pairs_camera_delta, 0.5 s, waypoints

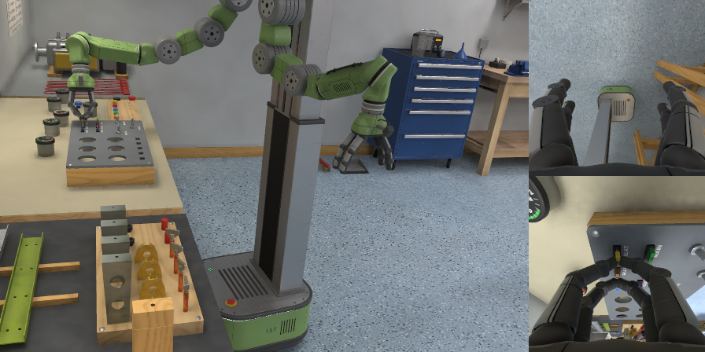R -649 -214 1847, 2 100 5, 95 -3 31, 0, tips 18 -5 145, 18 10 146, -18 4 145, -18 -4 145. L 271 -30 1424, -9 92 37, -92 7 -39, 126, tips 18 74 147, 18 -74 147, -18 -74 147, -18 74 147. Base. Camera 647, 9 -92 -37

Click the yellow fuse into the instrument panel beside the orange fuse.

R: position x=-1 y=+14 z=+6 rotation rx=-0.1 ry=+0.5 rz=+0.1 thumb thumb_x=+0 thumb_y=+33 thumb_z=-25 index index_x=+0 index_y=-47 index_z=-41 middle middle_x=+0 middle_y=-45 middle_z=-41 ring ring_x=+0 ring_y=+45 ring_z=-41 | L: position x=+0 y=+0 z=+0 rotation rx=-0.3 ry=+0.0 rz=-0.1 | base forward=+0 left=+0 turn_left=+0.0
